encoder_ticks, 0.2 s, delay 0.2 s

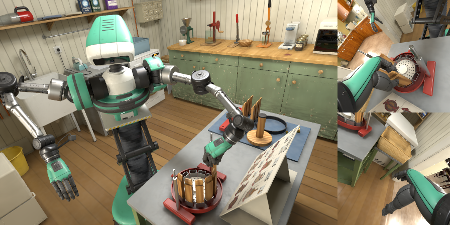R joints 25 116 -48 135 -119 20 -141, 367 -346 136, 0 -1 -100, 96 26 0, 96, tips 15 -12 123, 21 105 125, 4 106 125, -12 107 122, -28 104 102. L joints 98 32 -106 42 139 -89 -105, 581 234 173, 1 -1 -100, 35 94 0, 9, tips 15 -35 124, 24 -59 125, 7 -59 125, -10 -43 56, -22 -42 50. Torso joints 258. Base. Camera 1110 -140 808, -81 30 -50, 41 91 -10
2328,3369,1503,3583,699,2271,440,96,15,-12,123,21,105,125,4,106,125,-12,107,122,-28,104,102,3162,2412,839,2532,3628,1040,854,9,15,-35,124,24,-59,125,7,-59,125,-10,-43,56,-22,-42,50,258,0,0,2048

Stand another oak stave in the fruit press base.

2328,3370,1503,3583,700,2271,440,96,15,-12,123,21,105,125,4,106,125,-13,107,122,-28,104,102,3151,2409,842,2524,3625,1044,847,0,16,-47,120,23,-53,123,6,-52,122,-11,-43,56,-21,-41,51,258,0,0,2048
